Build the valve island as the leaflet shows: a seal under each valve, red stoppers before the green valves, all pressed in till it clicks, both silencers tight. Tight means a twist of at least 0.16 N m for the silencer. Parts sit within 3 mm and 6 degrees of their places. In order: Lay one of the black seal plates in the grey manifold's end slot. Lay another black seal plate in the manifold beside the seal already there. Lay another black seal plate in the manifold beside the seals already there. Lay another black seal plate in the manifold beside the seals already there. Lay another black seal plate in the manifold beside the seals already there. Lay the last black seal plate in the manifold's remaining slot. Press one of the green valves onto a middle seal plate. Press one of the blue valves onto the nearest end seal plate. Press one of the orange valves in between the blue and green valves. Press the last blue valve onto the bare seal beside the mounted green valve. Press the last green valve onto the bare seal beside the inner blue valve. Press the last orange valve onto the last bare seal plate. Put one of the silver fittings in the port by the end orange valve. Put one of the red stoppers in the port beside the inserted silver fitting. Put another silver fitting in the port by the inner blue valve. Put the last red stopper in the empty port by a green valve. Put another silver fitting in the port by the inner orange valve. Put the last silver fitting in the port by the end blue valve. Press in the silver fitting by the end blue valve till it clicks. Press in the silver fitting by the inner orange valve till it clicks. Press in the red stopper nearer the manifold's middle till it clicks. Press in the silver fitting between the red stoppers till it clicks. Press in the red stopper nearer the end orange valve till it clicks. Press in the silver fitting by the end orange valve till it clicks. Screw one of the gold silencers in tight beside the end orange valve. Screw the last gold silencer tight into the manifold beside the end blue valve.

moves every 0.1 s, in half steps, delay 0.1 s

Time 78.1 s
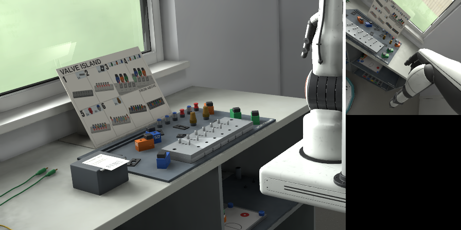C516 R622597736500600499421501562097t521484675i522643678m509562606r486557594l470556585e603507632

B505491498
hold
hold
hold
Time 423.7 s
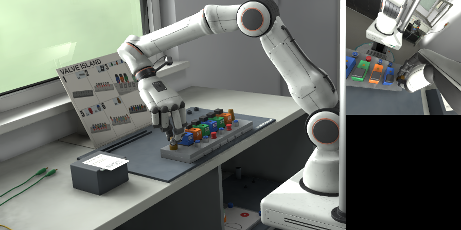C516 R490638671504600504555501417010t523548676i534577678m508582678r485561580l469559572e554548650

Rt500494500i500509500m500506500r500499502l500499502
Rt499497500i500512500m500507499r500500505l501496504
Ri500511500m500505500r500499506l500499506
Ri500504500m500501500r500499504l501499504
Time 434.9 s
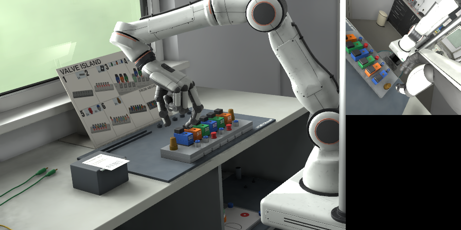C516 R496623663500600499597499474055t521528677i534605678m509605678r486557594l470555585e560542639

R531460460501406496500
R528454464501422496500
R522460476501444496500
R512478490502470498500
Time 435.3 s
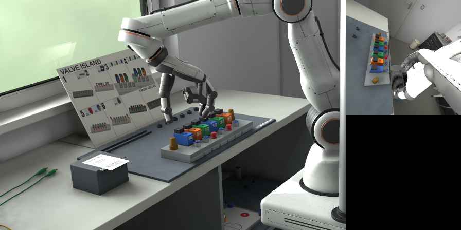C516 R502614654502600500591498541085t521513677i534620678m509620678r486557594l470555585e575536630

hold
hold
R502500500
hold
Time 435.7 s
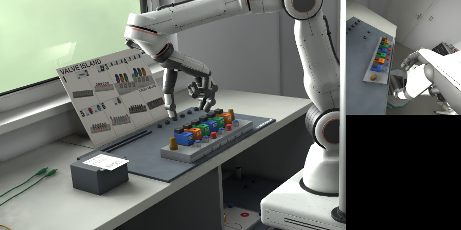C516 R503612653503600501585497553086t521512677i534620678m509620678r486557594l470555585e578535629

hold
hold
hold
hold
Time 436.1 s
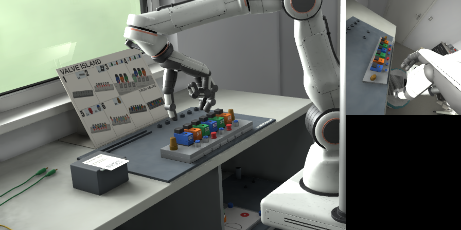C516 R503612653503600501585497552086t521512677i534620678m509620678r486557594l470555585e578535629

hold
hold
hold
hold
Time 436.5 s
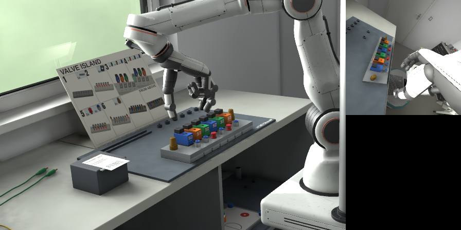C516 R503612653503600501585497552086t521512677i534620678m509620678r486557594l470555585e578535629

done
